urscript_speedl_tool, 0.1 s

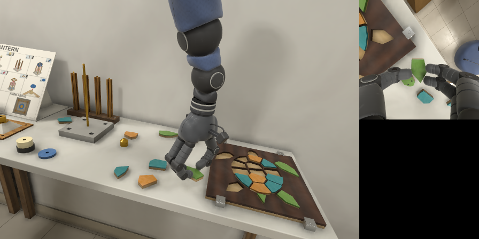R 74 350 466, 0 100 0, -81 0 -59, 26, tips 0 -27 159, 15 23 160, -15 21 160. Base. Camera 409, 5 39 92, 99 -11 0

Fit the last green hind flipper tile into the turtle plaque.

speedl(in_tool([0.097, -0.096, -0.006, -0.02, -0.02, -1.55]), a=5)
rq_move(237)
set_thumb([0.000, 0.000, 0.000])
set_index([0.000, 0.000, 0.000])
set_middle([0.000, 0.000, 0.000])
set_base([0.000, 0.000, 0.00])
